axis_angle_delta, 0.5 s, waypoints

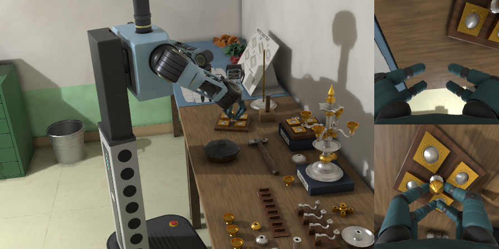R 460 50 50, 0 0 -100, 100 -1 0, 20, tips 18 -18 130, 19 18 131, -19 5 125, -19 -5 125. L 396 223 76, 0 -1 -100, -39 -92 0, 34, tips 19 25 110, 19 -25 109, -19 -25 110, -19 25 110. Base. Camera -417 -1636 967, 32 84 -45, 92 -38 -6

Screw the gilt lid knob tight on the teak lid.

right position: -1.6 1.0 0.0; rotation: 0.00 0.00 -1.00 62.7; gripper: 0.5; thumb: 0.0 3.1 -1.8; index: 0.0 -4.5 -3.7; middle: 0.0 -3.0 -2.5; ring: 0.0 2.9 -2.4
left position: 0.0 0.0 0.0; gripper: 3.4; thumb: 0.0 0.1 0.1; index: 0.0 0.0 0.0; middle: 0.0 0.0 0.0; ring: 0.0 0.0 0.0
